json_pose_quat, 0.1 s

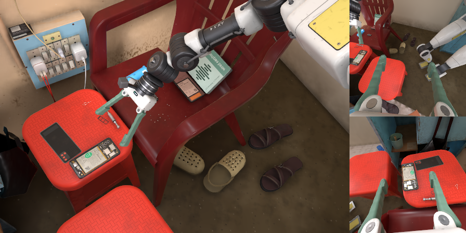R 693 -358 581, 46 61 -64, 80 -60 1, 124. L 394 79 773, -29 -73 -62, -87 48 -15, 124. Camera 440 98 1497, 7 -51 -85, -96 -25 7
{"right": {"position": [0.693, -0.358, 0.581], "rotation": [0.186, -0.811, -0.405, -0.379], "gripper": 0.124}, "left": {"position": [0.394, 0.079, 0.773], "rotation": [0.335, 0.430, -0.791, 0.276], "gripper": 0.124}}

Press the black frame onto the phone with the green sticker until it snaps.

{"done": true}
